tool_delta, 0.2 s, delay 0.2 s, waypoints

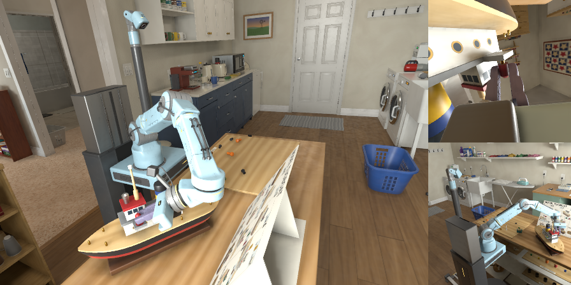R -214 400 500, -92 38 -9, 10 0 -100, 13. Base. Camera 1390, -2 39 92, 100 6 0

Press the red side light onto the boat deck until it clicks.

R512500506500501499487 B500500500
